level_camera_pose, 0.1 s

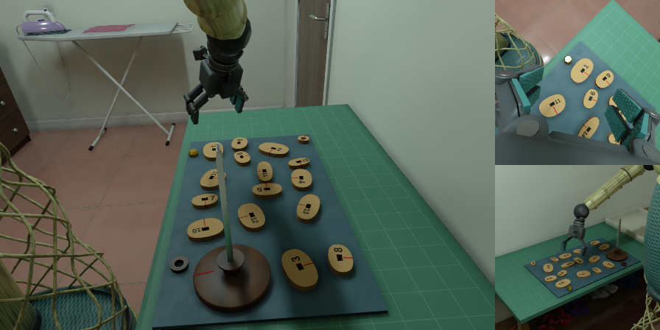R -98 321 760, -24 88 41, 87 1 49, 106. Camera 498, -3 54 84, 100 5 0
R476580440476588541587501549106

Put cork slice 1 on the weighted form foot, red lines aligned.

R474586445461584538570500572106
